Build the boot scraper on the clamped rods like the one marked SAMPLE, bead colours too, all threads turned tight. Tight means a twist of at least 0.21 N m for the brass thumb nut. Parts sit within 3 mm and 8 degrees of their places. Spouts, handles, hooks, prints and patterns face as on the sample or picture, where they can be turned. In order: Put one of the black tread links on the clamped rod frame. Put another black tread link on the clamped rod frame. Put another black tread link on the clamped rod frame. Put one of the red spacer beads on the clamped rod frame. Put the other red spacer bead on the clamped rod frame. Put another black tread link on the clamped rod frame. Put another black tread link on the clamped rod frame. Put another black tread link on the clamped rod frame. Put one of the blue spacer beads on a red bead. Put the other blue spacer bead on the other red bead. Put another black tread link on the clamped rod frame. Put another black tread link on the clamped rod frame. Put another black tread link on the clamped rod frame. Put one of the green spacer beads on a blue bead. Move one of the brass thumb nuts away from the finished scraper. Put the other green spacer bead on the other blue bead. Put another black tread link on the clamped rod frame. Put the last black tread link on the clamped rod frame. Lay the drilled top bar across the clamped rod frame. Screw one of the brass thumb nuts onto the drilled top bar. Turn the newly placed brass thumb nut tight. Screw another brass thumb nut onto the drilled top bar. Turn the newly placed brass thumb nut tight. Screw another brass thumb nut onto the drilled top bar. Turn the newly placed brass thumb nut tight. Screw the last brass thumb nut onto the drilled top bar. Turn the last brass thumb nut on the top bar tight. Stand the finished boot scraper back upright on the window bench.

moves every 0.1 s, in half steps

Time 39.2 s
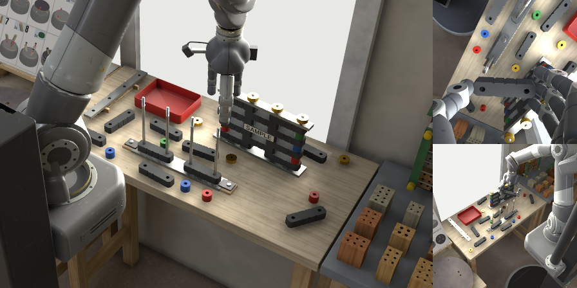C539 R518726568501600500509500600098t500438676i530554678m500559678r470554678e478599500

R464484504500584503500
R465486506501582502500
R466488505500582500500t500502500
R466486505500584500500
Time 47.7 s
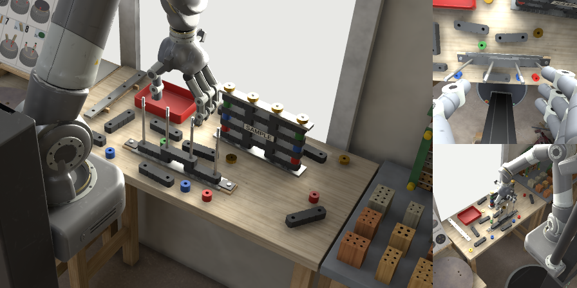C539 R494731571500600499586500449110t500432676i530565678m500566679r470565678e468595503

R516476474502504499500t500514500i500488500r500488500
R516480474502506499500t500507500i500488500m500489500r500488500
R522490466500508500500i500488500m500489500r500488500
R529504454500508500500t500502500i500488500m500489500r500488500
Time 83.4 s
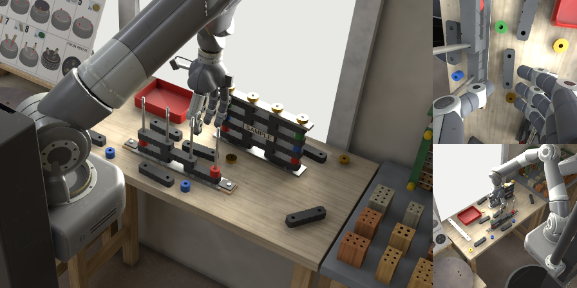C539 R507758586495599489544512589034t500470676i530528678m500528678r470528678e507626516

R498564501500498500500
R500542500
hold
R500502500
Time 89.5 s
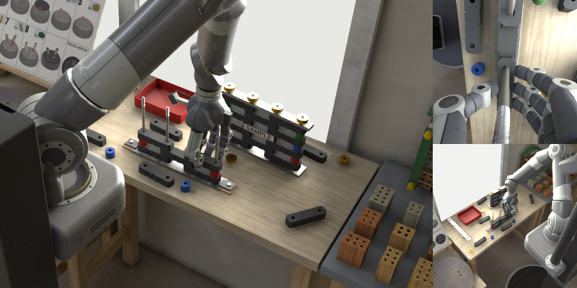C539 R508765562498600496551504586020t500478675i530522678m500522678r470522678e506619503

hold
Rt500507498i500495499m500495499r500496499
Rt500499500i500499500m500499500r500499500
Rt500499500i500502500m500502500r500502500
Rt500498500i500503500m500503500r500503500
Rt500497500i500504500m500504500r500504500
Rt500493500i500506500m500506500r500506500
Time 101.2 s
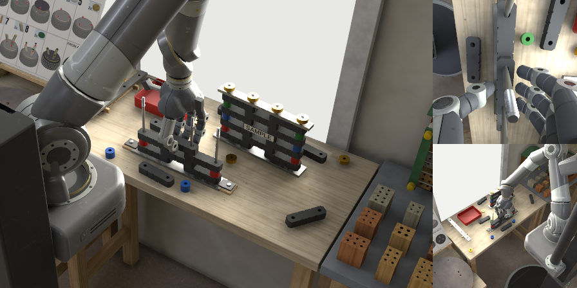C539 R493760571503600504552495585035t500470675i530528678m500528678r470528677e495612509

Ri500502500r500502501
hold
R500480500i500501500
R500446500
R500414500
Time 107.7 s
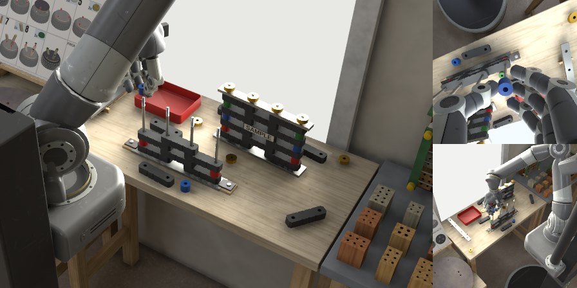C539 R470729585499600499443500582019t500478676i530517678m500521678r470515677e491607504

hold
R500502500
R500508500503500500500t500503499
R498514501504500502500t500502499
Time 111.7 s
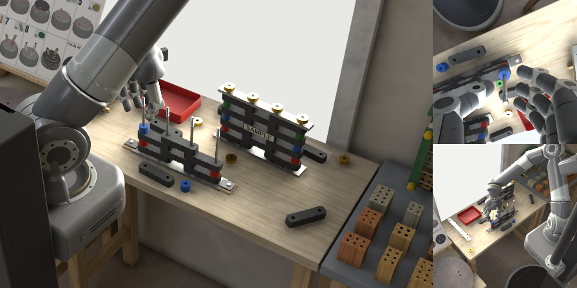C539 R470743585499600502443497582034t500470676i530527678m500528678r470527678e496614512

R502386499e468452439
R502388496498504501500e466456440
R519412476495520506500
R539442452492542513500
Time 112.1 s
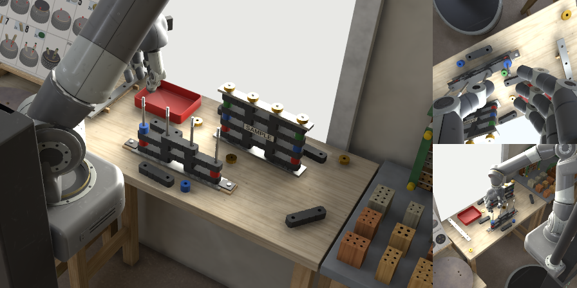C539 R473721581496600501452497588034t500470676i530527678m500528678r470527678e489604498

R551482438491562519500
R553512434492574523500
R550522439495578524500
R546522441498580524500e512504435
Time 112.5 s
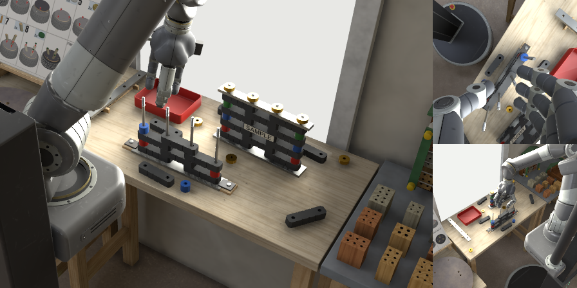C539 R483723568480598504508498600034t500470676i530527678m500528678r470527678e489602484

R545520440503580525500
R545520440508578524500
R544522438509578523500e466484440
R541524438513578521500e442472461
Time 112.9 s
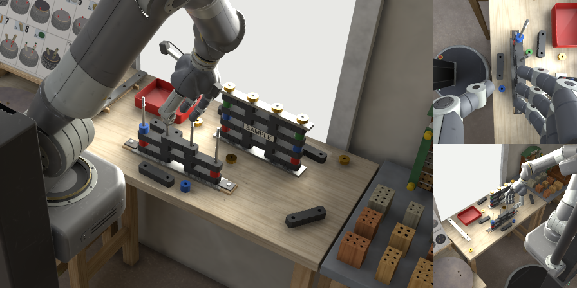C539 R493728554471592525564499577034t500470676i530527678m500528678r470527678e486601468

R544532435515576517500e457484455
R546544434517570513500
R535572452511548509500
R518600477505522504500
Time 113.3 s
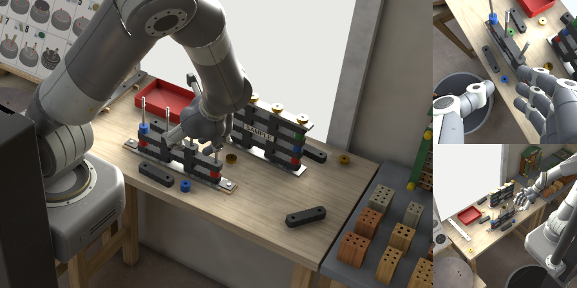C539 R502741543479586546591500541034t500470676i530527678m500528678r470527678e486603456

R503608498500506500500
R498600501
R497580500
R497560500
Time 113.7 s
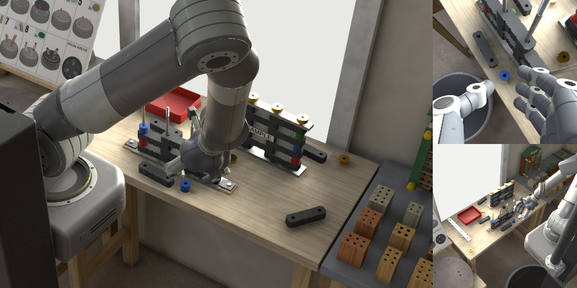C539 R502761543479586546591501540034t500470676i530527678m500528678r470527678e506617458

R498532501
hold
hold
hold
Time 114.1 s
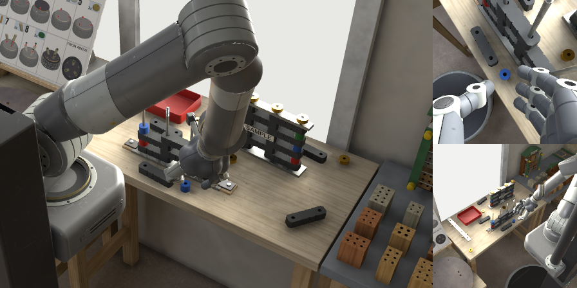C539 R502764543480587546591500541034t500470676i530527678m500528678r470527678e509620459

hold
R501500502
hold
hold
Ri500493501r500492500
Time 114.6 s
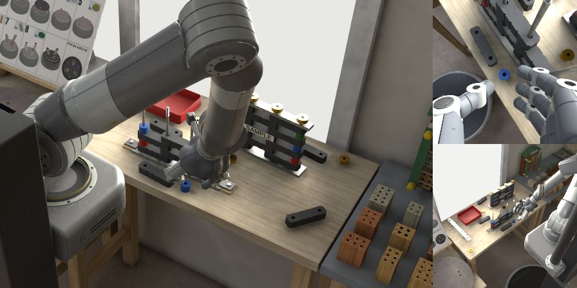C539 R502764543480587546591500541034t500470676i530527678m500528678r470527678e509620460

Ri500487496r500486496
Ri500487496r500486496
Ri500487495r500487495
Ri500487494r500487494
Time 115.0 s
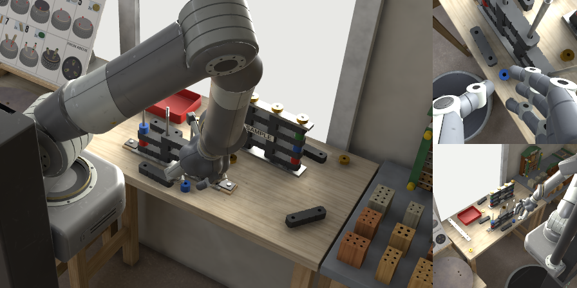C539 R502764543480587546591500541034t500470676i530512673m500528678r470511674e509620460

Ri500487494r500487494
Ri500488493r500488493
Ri500488493r500488493
Ri500489493r500489493
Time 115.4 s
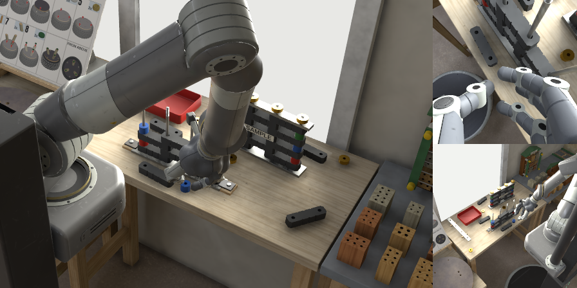C539 R502764543480587546591500541034t500470676i530496665m500528678r470495665e509620460

Ri500489492r500489492
Ri500489492r500490492
Ri500492492r500493493
Ri500494494r500495494
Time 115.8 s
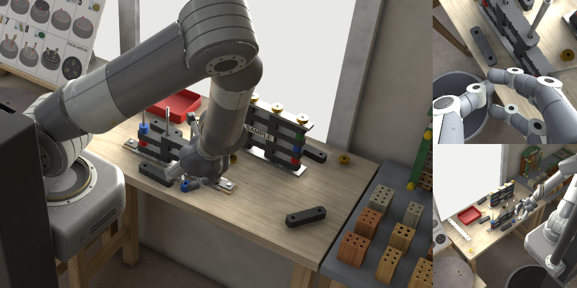C539 R502764543480587546591500541034t500471676i530484655m500528678r470484656e509620460

Ri500497495r500497495
Ri500498495r500498495
Rr500498495
Ri500498495r500498495
Ri500498495r500499495
Ri500499495r500499495
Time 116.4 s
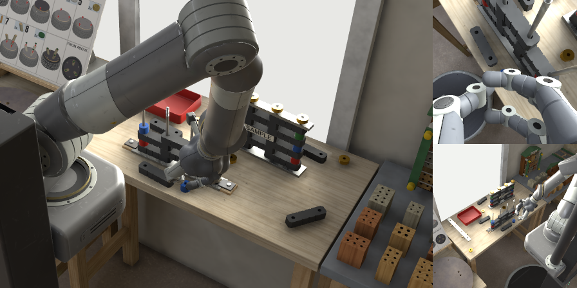C539 R502764543480587546591500541034t500471676i530480645m500528678r470480646e509620460

Ri500499496r500499496
R498504501
R495510504
R496516508
R494524512
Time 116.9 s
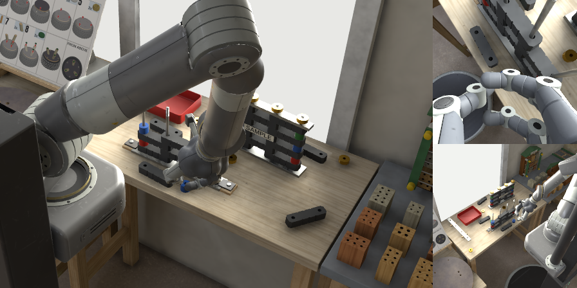C539 R501766544479587546591500541034t500471676i530480643m500528678r470480644e511622461

R493528515
R493528515
R493528515
R493528515
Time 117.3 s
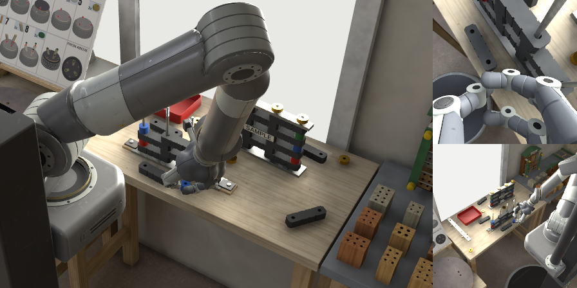C539 R500772547479586546591500541034t500471676i530480643m500528678r470480644e516627465

R495524514
R495518511
R498512507
hold
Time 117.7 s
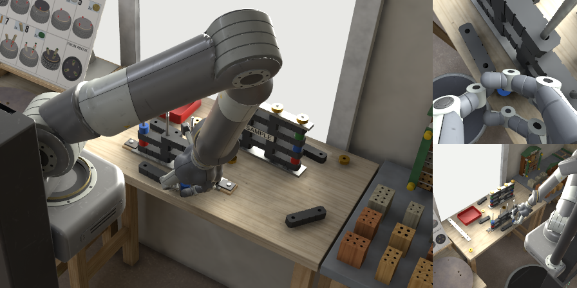C539 R499777550479587546591500541034t500471676i530480643m500528678r470480644e519631469

hold
hold
Rt500506501m500497501
hold
Rt500506501m500497501
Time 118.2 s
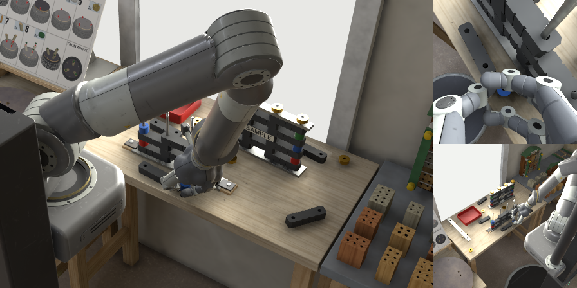C539 R499777550480587546591500541029t500474676i530480643m500526679r470480644e519631469

Rt500505500m500495500
Rm500495499
Rm500494499
Rt500502499m500494499
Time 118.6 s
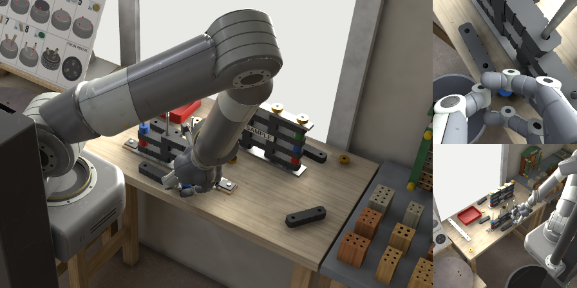C539 R499777550480587546591500541021t500478677i530480643m500522679r470480644e519631469

Rt500503498
Rt500505498m500494499
Rt500506497m500493498
Rt500507498
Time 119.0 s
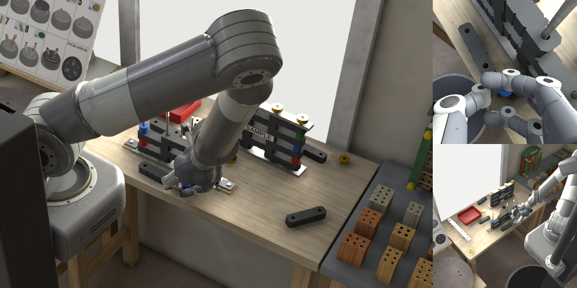C539 R499777550480587546591500541019t500479676i530480643m500521679r470480644e519631469

Rt500507498
R500498500
R500488500
R499476498
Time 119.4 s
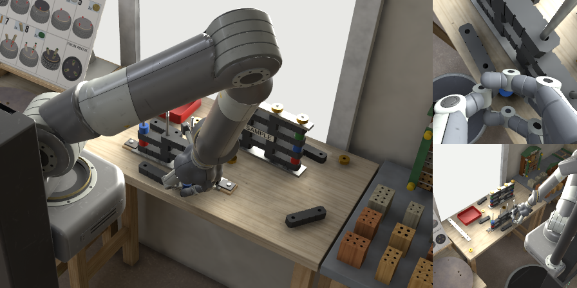C539 R499776550480587546591500541019t500480675i530480643m500522679r470480644e519630469

R505460486
R511448475
R514446468
R512454472
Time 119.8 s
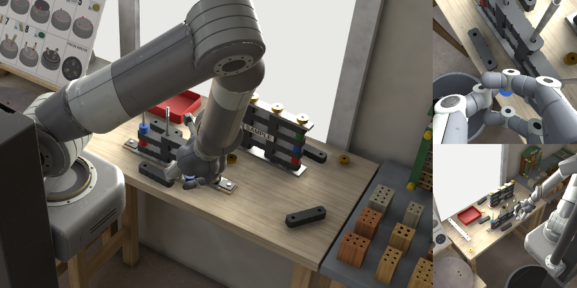C539 R501765545480587546592500540019t500480675i530480643m500522679r470480644e510621462

R508474484
R504492495
hold
hold
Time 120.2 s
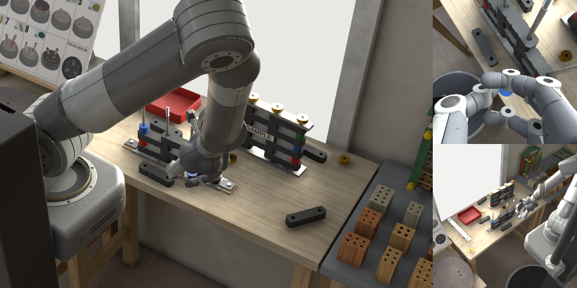C539 R502762543480587546591500541019t500480675i530480643m500522679r470480644e507618459

R500464500t500499500i500519523m500497499r500519523
R500424500502502499500i500535535r500535534
R497398500502504499500r500531529
R498388501501504502500i500517514r500517514
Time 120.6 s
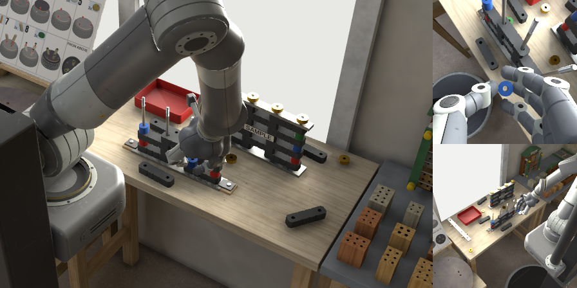C539 R502747543481587546592499539020t500478676i530508675m500522679r470508674e494608456

R513386511501504502500i500502503r500503503
R526396526501506502500i500496501r500497501e420456506
R545436544501506502500i500495500r500495500e486490515
R561478560i500496500r500495500e545516521
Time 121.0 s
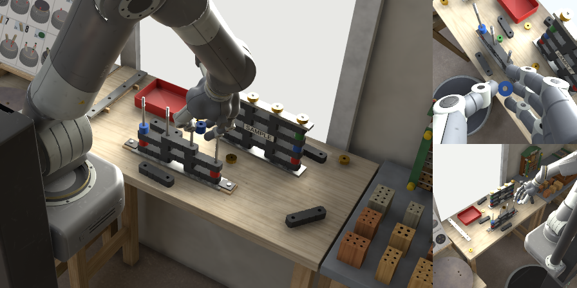C539 R507727548483587547594499535020t500478676i530509678m500522679r470510678e478598458

R557508555t500504499i500499499m500496499r500500499e562528524
R539520536501502502500t500508497i500498498m500494498r500499498e551524519
R515512517t500512496i500497498m500492497r500498498e527514510
R504502505m500491497e507504502
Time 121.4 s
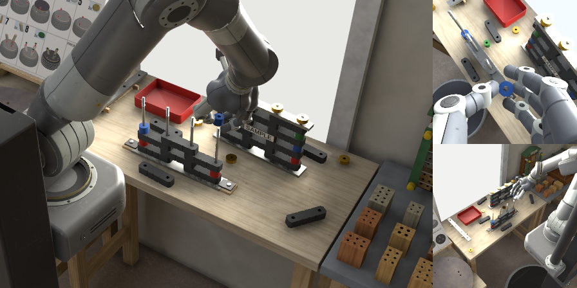C539 R516729556482586547594501534018t500480675i530506677m500522679r470507676e489603462

Ri500498499m500490497r500498499e499500498
R500500500t500508497i500498499m500488496r500498499
R500502500
R497510500499500498500r500499500
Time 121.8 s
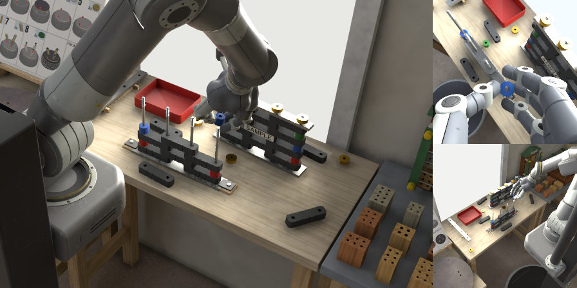C539 R516729557483586548594500534018t500482675i530504676m500523679r470505675e489603462

R497516500497500500500
R498516501497500500500
R500512500
R499512498
